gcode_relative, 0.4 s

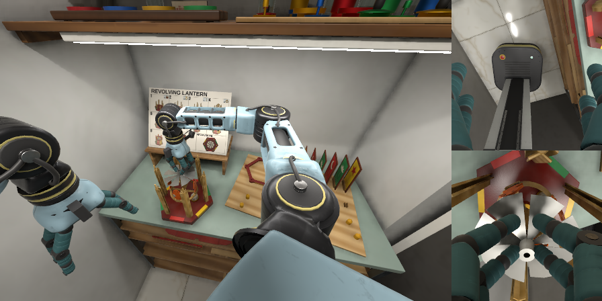R 473 -382 999, -1 0 -100, -100 3 1, 11, tips 18 -14 131, 19 13 131, -19 14 131, -19 -14 131. L 404 -80 1114, 0 0 -100, 0 -100 0, 112, tips 19 66 131, 19 -66 131, -19 -66 131, -19 66 131. Base. Head -60 39. Camera 97 -76 1458, 39 -67 -63, -86 -50 0

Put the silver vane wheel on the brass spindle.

T1 G91 G1 X0.4 Y0.0 Z-7.6 A0.0 B0.0 C0.0 S11.2
